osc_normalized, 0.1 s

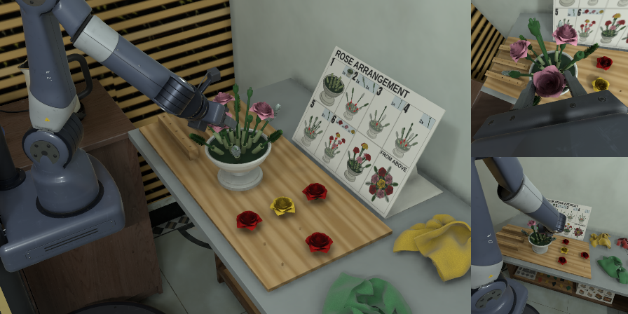R 441 -85 1054, 62 36 -70, 51 -86 1, 60. Base. Camera -77 -1223 1841, 35 73 -58, 88 -47 -6

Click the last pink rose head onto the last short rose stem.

[0.000, 0.000, -0.013, 0.000, 0.000, 0.000, 0.10, 0.000, 0.000, 0.000]
